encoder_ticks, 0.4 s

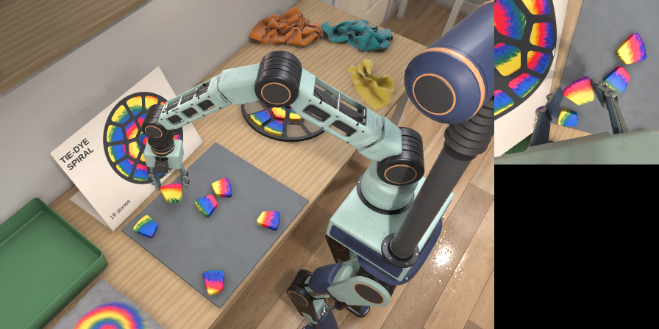R joints -28 51 0 77 0 51 84, 560 278 76, 1 0 -100, -84 -55 -1, 67. Torso joints 375. Base. Camera -95 760 1224, 36 -47 -80, -79 -61 0
1729,2631,2042,2930,2053,2626,3006,67,375,0,0,2048

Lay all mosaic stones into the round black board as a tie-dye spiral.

1818,2555,2032,3080,2063,2554,3003,65,376,0,0,2048
